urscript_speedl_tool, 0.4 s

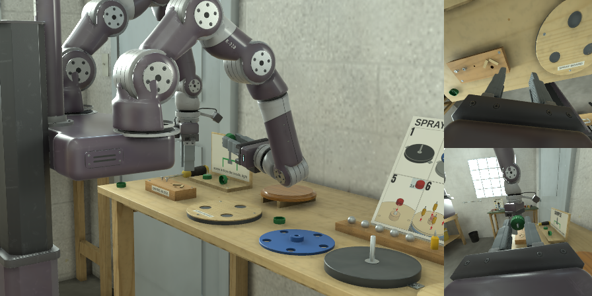R 29 246 1555, -59 -17 79, 81 -9 58, 29. L -95 337 1700, -1 100 0, 20 0 -98, 50. Base. Camera 447, 0 17 99, 100 -1 0

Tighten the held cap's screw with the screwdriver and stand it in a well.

speedl(in_tool([0.005, -0.007, -0.005, 0.00, 0.01, -0.01]), a=5) # right
rq_move(203) # right
speedl(in_tool([-0.005, 0.008, -0.005, 0.01, 0.00, 0.00]), a=5) # left
rq_move(120) # left
set_base([0.039, 0.022, 0.000])
